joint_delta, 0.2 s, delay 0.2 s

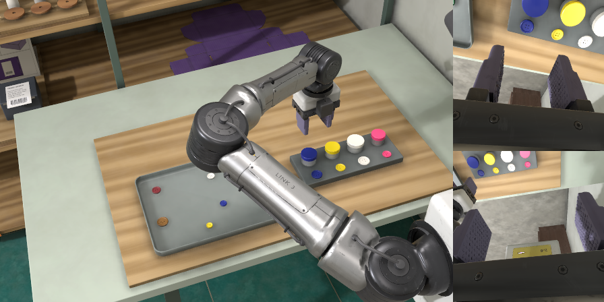R joints 128 7 -101 46 122 -112 41, 581 -75 1285, 0 0 -100, 0 -100 0, 94. L joints 112 36 -105 104 107 -84 69, 506 147 1011, 0 0 -100, 7 -100 0, 50. Torso joints 240. Base. Camera -402 622 1949, 68 -19 -71, -32 -95 -5

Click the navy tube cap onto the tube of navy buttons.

done
